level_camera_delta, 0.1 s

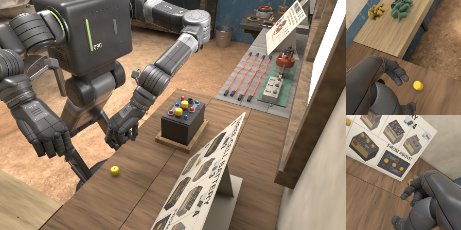R -259 434 422, 0 100 0, 81 0 -59, 20, tips 15 22 124, 15 72 126, 6 44 74, -10 41 66, -21 39 59. L -143 542 580, 1 100 1, 88 -1 48, 40, tips 15 -19 124, 24 -74 125, 6 -75 125, -10 -41 66, -21 -39 59. Base. Camera 671, 1 61 80, 100 -2 0

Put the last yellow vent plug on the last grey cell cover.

R500500500500500500499t500500500i500499500m500500500r500500500l500500500 L475537480499471500500t500500500i500500500m500500500r500500500l500500500 B500500500
